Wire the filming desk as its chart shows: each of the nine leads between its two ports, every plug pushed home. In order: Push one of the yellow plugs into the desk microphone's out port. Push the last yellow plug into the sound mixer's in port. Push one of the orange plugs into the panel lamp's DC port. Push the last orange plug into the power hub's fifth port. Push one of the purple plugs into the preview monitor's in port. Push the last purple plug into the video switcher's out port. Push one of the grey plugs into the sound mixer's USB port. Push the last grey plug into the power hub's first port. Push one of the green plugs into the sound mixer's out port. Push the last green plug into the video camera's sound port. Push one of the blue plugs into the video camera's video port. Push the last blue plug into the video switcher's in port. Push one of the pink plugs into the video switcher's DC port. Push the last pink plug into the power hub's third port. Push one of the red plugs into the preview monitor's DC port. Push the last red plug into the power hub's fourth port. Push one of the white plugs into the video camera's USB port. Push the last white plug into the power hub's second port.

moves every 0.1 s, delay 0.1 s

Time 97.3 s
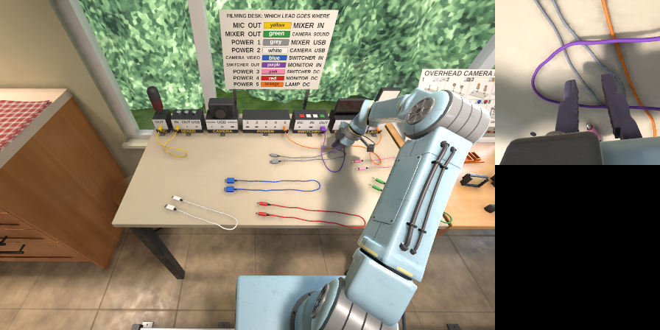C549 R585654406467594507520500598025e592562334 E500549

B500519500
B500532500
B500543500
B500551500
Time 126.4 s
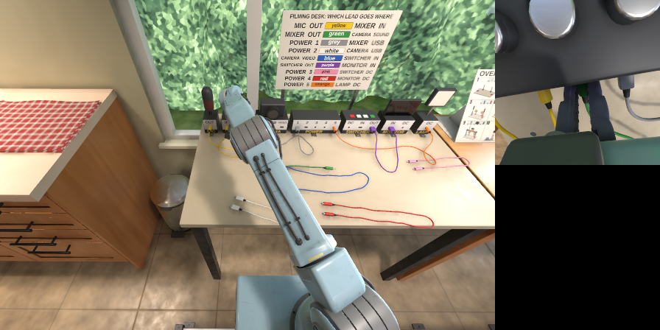C549 R485656442500595532600500500010e503587349 E500549

hold
R501499500501500500500
R500498500
R499491496
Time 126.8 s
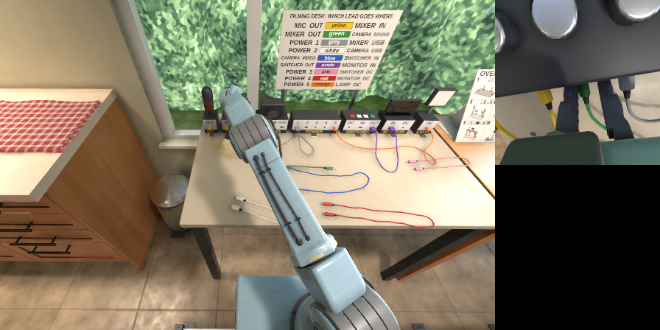C549 R484656442500594533600500500020e503586348 E500549

R499483489
R503476476499503500500
R511475466497507500500
R531484466493517501500
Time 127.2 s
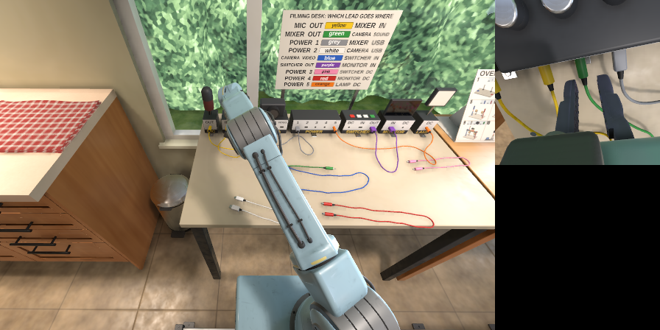C549 R485650437500594533600500499020e501576344 E500549

R551497471490527502500
R560504475488532503500
R561504475488534504500e516491502
R560504476491534504500e515491501
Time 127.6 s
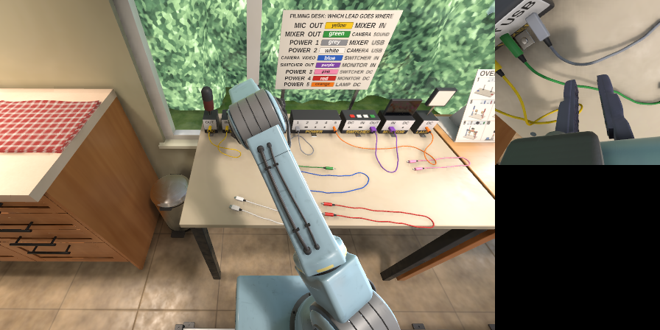C549 R504646424506598520593501464020e505564338 E500549

R559504476495533503500e515489499
R560503476499533500500e510489497
R560504476502533496500
R559503476505533491500
